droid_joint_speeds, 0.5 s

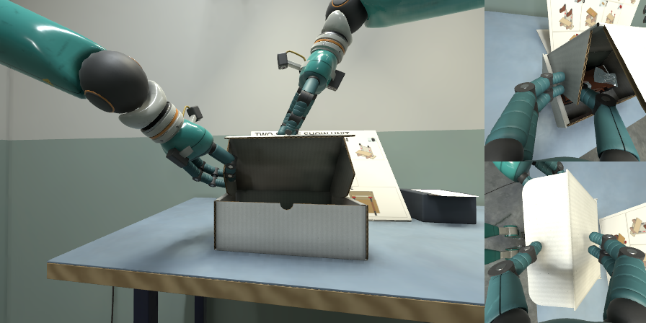R joints 127 53 -72 79 117 -80 56, 568 -11 218, 2 44 -90, 100 1 3, 73, tips 0 -46 146, 12 44 147, -12 44 147. L joints 133 80 -110 132 -150 40 13, 567 114 126, 74 -41 -54, -35 -91 21, 1, tips 0 10 146, 12 -8 146, -12 -8 147. Torso joints 376. Base. Camera 183 15 153, 99 17 1, 17 -99 0

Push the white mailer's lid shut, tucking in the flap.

[-0.01, -0.02, 0.00, 0.00, -0.01, 0.01, 0.01, 0.42, 0.000, 0.000, 0.000, 0.000, 0.000, 0.000, 0.000, 0.000, 0.000, 0.31, 0.29, -0.12, 0.17, 0.73, -0.04, -0.49, 0.85, 0.000, 0.021, -0.001, 0.000, -0.025, 0.001, 0.000, -0.021, 0.001, 0.000, 0.000, 0.000, 0.000]
